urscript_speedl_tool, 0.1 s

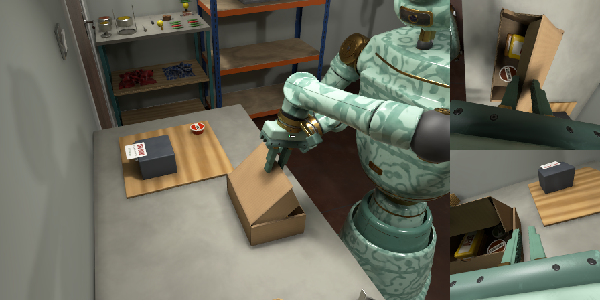R 111 614 852, -90 36 -25, -26 2 96, 14. L 102 564 709, -27 96 -8, -91 -29 -29, 22. Base. Camera 1575, -2 58 81, 100 4 0

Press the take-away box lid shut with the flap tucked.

speedl(in_tool([0.004, -0.003, -0.002, 0.00, 0.00, 0.00]), a=5) # right
rq_move(222) # right
speedl(in_tool([0.000, 0.000, 0.000, 0.00, 0.00, 0.00]), a=5) # left
rq_move(206) # left
set_base([0.000, 0.000, 0.00])
